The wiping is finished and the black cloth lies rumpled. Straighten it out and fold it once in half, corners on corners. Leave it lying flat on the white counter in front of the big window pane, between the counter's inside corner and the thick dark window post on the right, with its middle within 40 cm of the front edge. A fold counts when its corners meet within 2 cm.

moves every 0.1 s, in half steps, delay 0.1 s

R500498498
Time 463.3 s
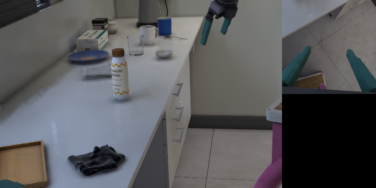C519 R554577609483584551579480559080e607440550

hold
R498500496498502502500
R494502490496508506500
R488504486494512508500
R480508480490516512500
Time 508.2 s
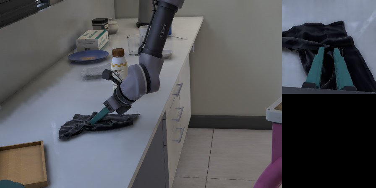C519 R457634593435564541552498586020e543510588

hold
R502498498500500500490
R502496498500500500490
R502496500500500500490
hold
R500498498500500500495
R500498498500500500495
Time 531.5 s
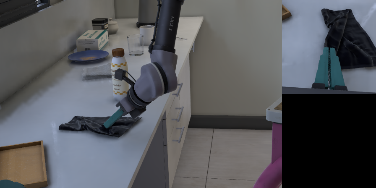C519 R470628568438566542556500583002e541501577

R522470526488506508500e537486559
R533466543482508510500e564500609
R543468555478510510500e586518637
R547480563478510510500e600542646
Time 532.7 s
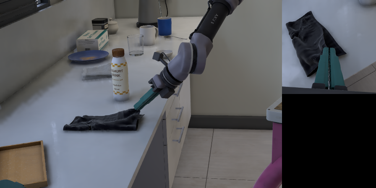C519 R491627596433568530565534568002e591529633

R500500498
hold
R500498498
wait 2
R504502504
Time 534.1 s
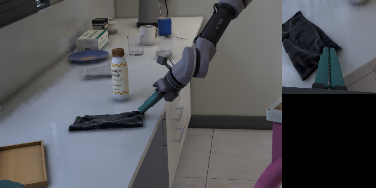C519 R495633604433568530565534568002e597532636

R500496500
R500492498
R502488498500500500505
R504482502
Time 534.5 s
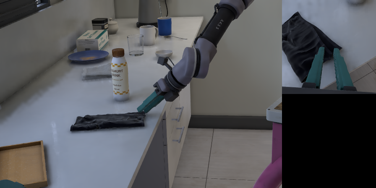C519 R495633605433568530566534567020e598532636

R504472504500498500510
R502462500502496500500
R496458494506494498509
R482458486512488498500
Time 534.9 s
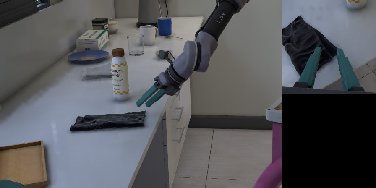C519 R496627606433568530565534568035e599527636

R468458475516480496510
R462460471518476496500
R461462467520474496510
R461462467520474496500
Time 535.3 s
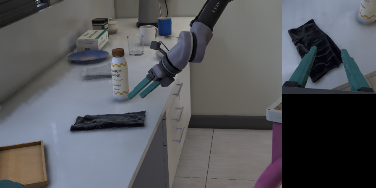C519 R490619602431566528555524580054e593516631

R461462467520476496510
R461462467518476496500
R463462467518476496506
R468466471516478496500
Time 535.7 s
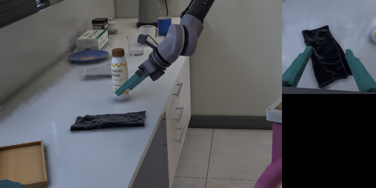C519 R481611595428565524539510591074e585506624

R474474478514484498500
R484484488508492498500
hold
hold
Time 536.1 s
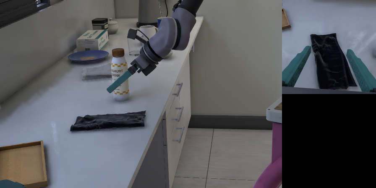C519 R475606591426564522528500596080e580499618

hold
R514514508500496500488
R528532518498492500469
R538548531498492498500
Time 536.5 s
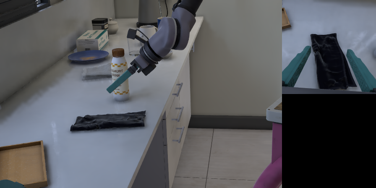C519 R476607592426565521527500596080e581500619

R541556537498490498460
R545560539498488498481
R545560539498488496483
R536554531498490498500
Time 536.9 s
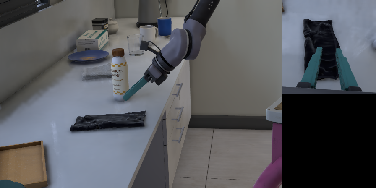C519 R485619600426566514519501598030e591510629

R526548520498494498500
R512540510
R500532502500498500500
R498526498
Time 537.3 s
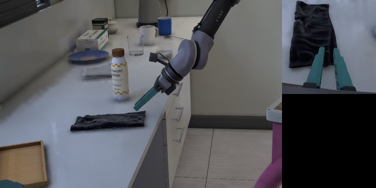C519 R490631605427567509514502599019e597520634

R498516500
R500508498
hold
hold
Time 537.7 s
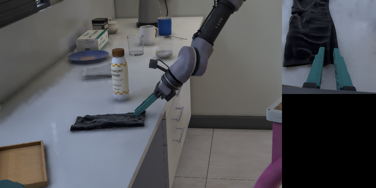C519 R490635605427567509514502599019e597525635

hold
hold
hold
R498496496
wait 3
R500496498
R500494498
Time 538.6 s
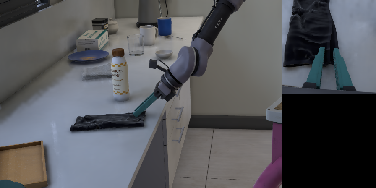C519 R490635605427567509514502599019e597525635

hold
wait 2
R502498496500500500481
hold
hold
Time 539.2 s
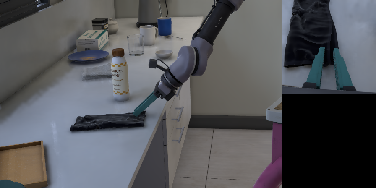C519 R490635605427567509514502599019e597524635

hold
hold
hold
R498490498
R496480496
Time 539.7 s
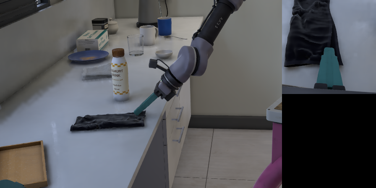C519 R490635605427567508514503599000e597524635

R496470492
R492466488
R492472488
hold
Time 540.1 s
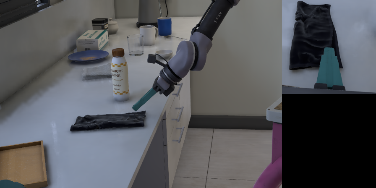C519 R489629604427567509514502599000e596519633

hold
hold
R510502504500500500519
R518510508
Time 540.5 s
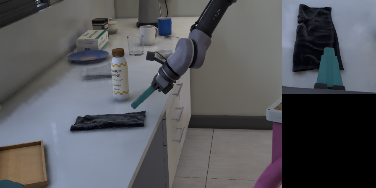C519 R488628603427567508514503599000e595518633

R514518506
R502524500
R498524498
R498518498
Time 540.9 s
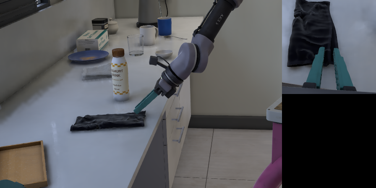C519 R490633605427567508514503599019e598522635

hold
R500500498
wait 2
R500498498502500500481
hold
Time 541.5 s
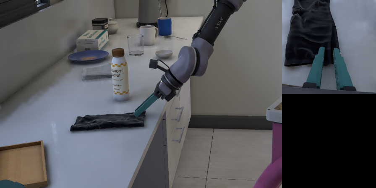C519 R490635605427567509514503599019e597525635

hold
hold
R500496498
R498484496
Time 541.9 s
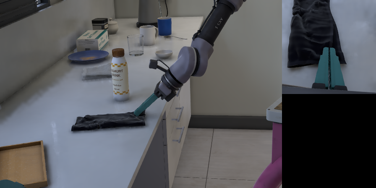C519 R490635605427567509514502599002e597525635

R496472494
R494466490
R492468488
R494478492
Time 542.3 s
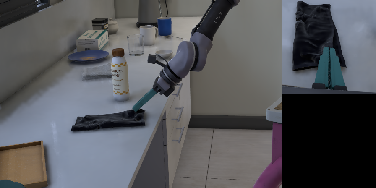C519 R489630604427567509514502599002e596521634

R498490494
hold
R500498498
hold
hold
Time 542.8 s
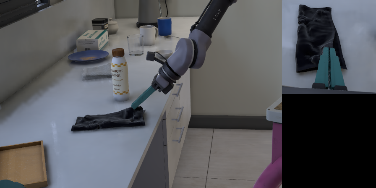C519 R488628603427567509514502599002e595518633

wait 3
R494486492
R486472486502500500500
R480458480504500500500
R478452478
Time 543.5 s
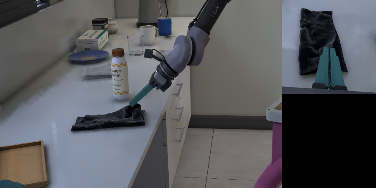C519 R486624601427567509514501599002e594516632

R480456482
R484464486
R492478492
hold
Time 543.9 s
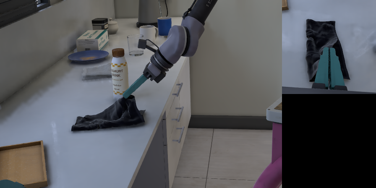C519 R482616598427567510514500599002e590507627

R500498498
hold
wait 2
R508498514498500502500
R514502530492500502500
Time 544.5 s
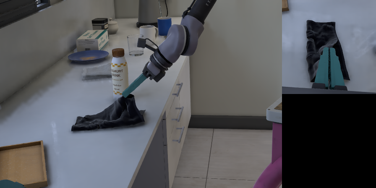C519 R482616598426567510514501599002e590506627

R521510544488498502500
R525520548486496502500
R527532546482496500500
R525540538482496500500
